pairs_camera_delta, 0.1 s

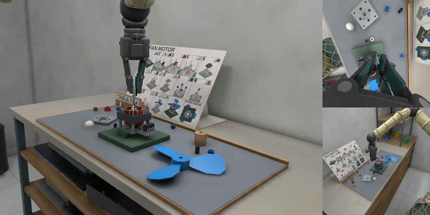R -83 -65 892, -3 97 25, 96 -4 27, 11. Camera 326, 3 -97 -26

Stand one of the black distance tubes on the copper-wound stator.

position x=+0 y=+11 z=+3 rotation rx=+0.0 ry=+0.0 rz=-0.1 grip=-3
